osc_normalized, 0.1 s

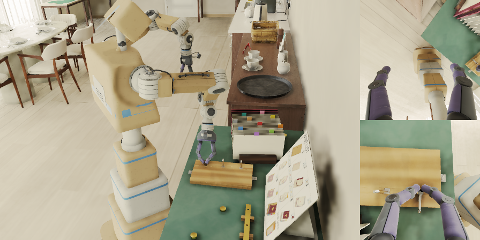R 261 -293 52, -32 -39 -86, -76 65 0, 2, tips 0 -8 147, 0 10 147. L 394 111 304, 0 0 -100, 0 -100 0, 126, tips 0 75 146, 0 -74 147. Base. Camera -400 -1429 1007, 38 79 -48, 89 -46 -6

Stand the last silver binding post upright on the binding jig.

[-0.003, -0.001, -0.027, 0.000, 0.000, 0.000, 1.00, 0.000, 0.000, 0.000, 0.000, -0.013, 0.000, 0.000, 0.000, 0.000, 0.000, 0.000, 0.000, -1.00, 0.000, 0.000, 0.000, 0.000, 0.000, 0.000, 0.000, 0.000, 0.000]
